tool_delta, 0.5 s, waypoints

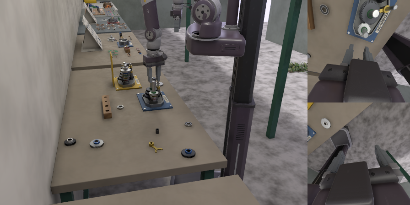R 149 337 1836, 0 100 0, 18 1 98, 94. L -5 483 1299, 0 100 0, 93 0 37, 33. Base. Camera 648, -1 43 90, 100 1 0

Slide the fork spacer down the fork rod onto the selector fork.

R500499500500500500500 L324441571499500445496 B500500500
